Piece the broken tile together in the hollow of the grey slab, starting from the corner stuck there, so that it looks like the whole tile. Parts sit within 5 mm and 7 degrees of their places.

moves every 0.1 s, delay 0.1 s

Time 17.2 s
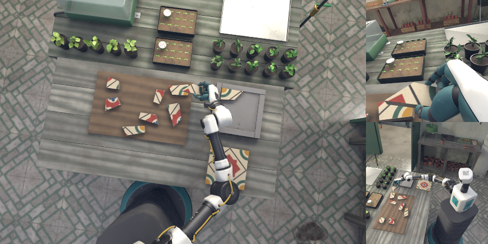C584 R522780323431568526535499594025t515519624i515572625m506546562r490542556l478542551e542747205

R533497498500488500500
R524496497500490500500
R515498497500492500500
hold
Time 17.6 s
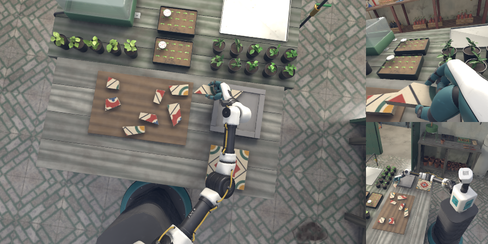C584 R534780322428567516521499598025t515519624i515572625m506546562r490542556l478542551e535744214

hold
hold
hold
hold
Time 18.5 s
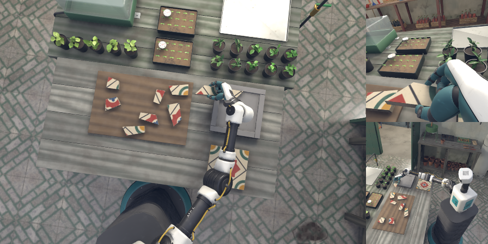C584 R534780322428568515520499598025t515519624i515572625m506546562r490542556l478542551e535744214

hold
hold
hold
B498497500
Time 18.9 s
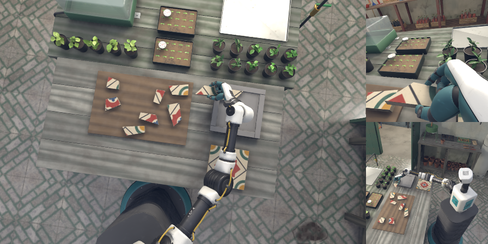C584 R534780322428568515520499598025t515519624i515572625m506546562r490542556l478542551e535744214

B494492500
B490486500
B486480500
B483475500
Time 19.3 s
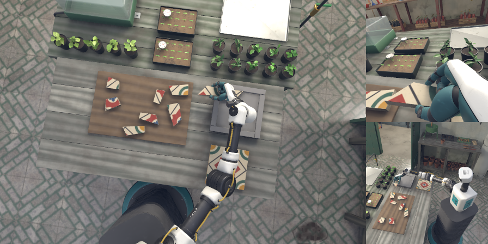C584 R538780321428568515520499598025t515519624i515572625m506546562r490542556l478542551e539743214

B480472500
B478469500
B476466500
B476465500
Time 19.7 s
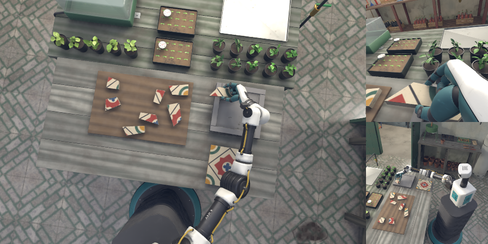C584 R555780319428567515520499598025t515519624i515572625m506546562r490542556l478542551e557743212

B476466499
B476467499
B477467500
B479470500
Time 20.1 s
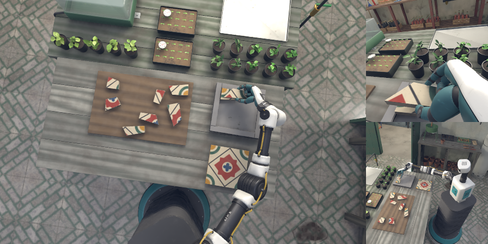C584 R571780317428567515520499598025t515519624i515572625m506546562r490542556l478542551e570744210

B481474500
Rt501519496r500501499 B485479500
B489484500
B492489500
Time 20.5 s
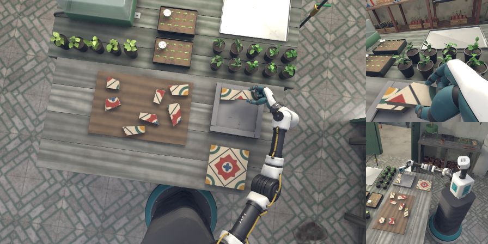C584 R584780316428567516520499598025t514519624i515573625m506546562r490543556l478542551e584744208

hold
hold
hold
hold
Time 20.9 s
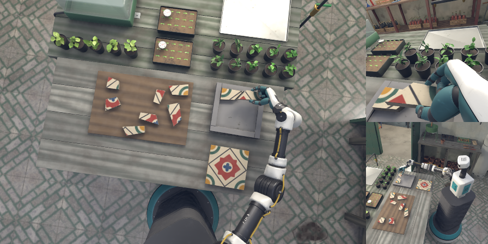C584 R586780316428568516520499598025t514519624i515573625m506546562r490543556l478542551e588744208

hold
hold
hold
hold
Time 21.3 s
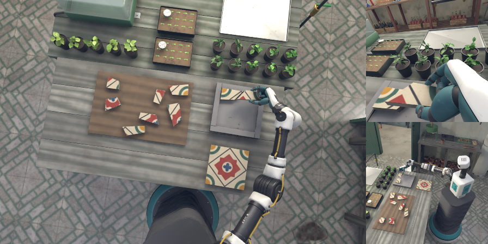C584 R586780316428567515520499598025t514519624i515573625m506546562r490543556l478542551e587744208

R499502498501501496500
R500508498501501492500
R499511498500501490500
R499509498500501492500
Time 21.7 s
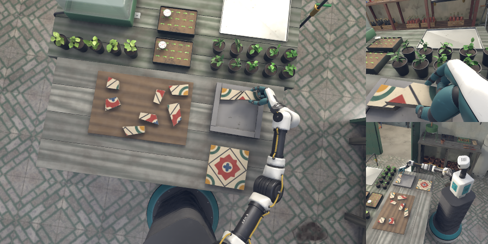C584 R586784316434573516521497598025t514519624i515573625m506546562r490543556l478542551e588745207

R498505497499500495500
R499500497500500498500
hold
hold
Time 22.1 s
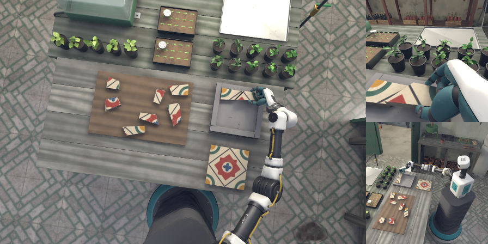C584 R586786316437576516521496598025t514519624i515573625m506546562r490543556l478542551e587746207

hold
R499498497
R499500497500500499500
R500503497
R499504498
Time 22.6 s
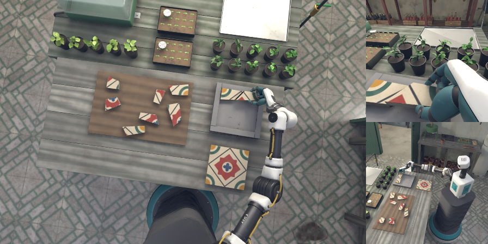C584 R586787316438577516521496598025t514519624i515573625m506546562r490543556l478542551e587747207

R498503498500501500500
R497502498
R498501499501500500500
R498501499503500500500
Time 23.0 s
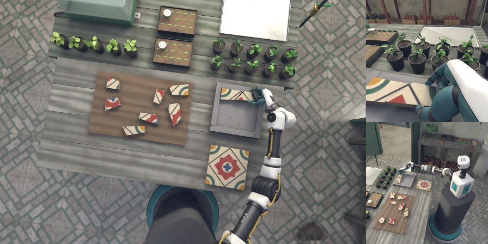C584 R586789316438577517522496598025t514519624i515573625m506546562r490543556l478542551e586748207

R498501498504500500500
R499502496504500499500
R499501496505500499500
R499501496504500500500t501511498i501489498
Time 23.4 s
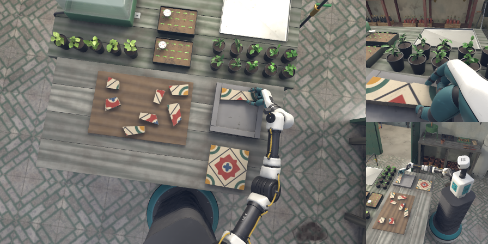C584 R586791317438576520521491597025t514519624i515572625m506546562r490543556l478542551e587749205

Rt500501500i500499500
Rt500498500i500502500
Rt499496500i500504500
Rt500494500i501506500m500499502r500499502l500499501
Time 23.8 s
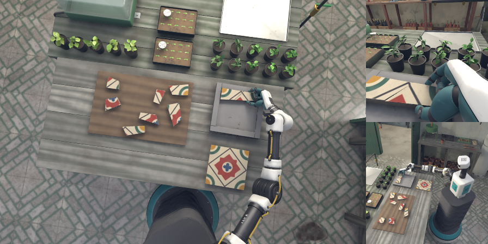C584 R586792317438575522521489597028t514517624i515575626m506546562r490543556l478542551e588749205

Ri500506500m500499506r500498504l500498503
Rt501498500i500503500r500497505l501498506
Rm500500506r500499506l500499504
Rm500500505l500500502
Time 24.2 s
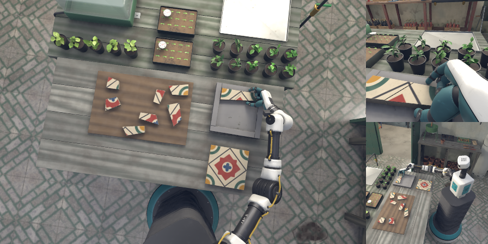C584 R586792317438575522521489597035t514513624i515581626m506544568r490540560l478540555e588749205

Rm500499505r500501503l500500502
Rr500500502
Rr500500502
Rm500500501l501500501
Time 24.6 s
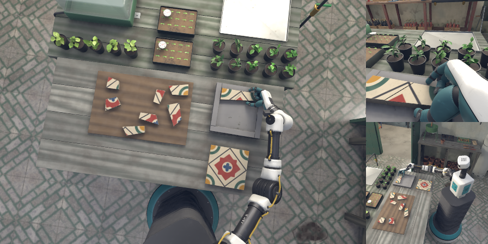C584 R586792317438575522521489597034t515513624i515581626m506543574r490541565l478540558e588749205

R499496498r500499501
R499488498499500502500
R499478498498499504500t500495500i500505500l500499501
R492472497495495505500t500494500i500506500
R483472497493490505500t500499500i500501500
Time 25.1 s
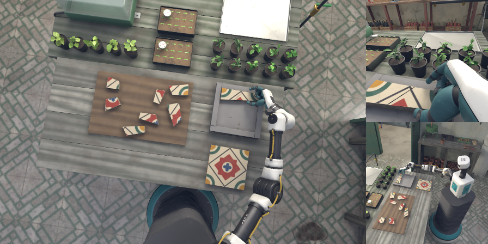C584 R585785317434573518519493598040t515509624i515585626m506543574r490540566l479539559e587746207

R469477496493483499500t500494500i500506500
R455486494496476491500
R446493492500471485500
R445496491503470483500
